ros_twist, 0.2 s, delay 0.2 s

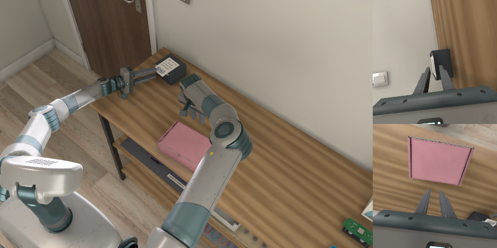R 736 59 148, 20 0 -98, -1 100 0, 30. L 886 423 78, 90 -39 -17, -17 4 -98, 30. Base. Camera -23 -432 1362, 47 34 -81, 58 -82 -1

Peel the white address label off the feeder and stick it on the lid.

right_twist: {linear: {x: 0.000, y: 0.000, z: 0.000}, angular: {x: 0.00, y: 0.00, z: 0.00}}
right_gripper: {position: 0.030}
left_twist: {linear: {x: -0.002, y: 0.001, z: 0.001}, angular: {x: 0.00, y: 0.00, z: 0.00}}
left_gripper: {position: 0.030}
cmd_vel: {linear: {x: 0.000, y: 0.000}, angular: {z: 0.00}}
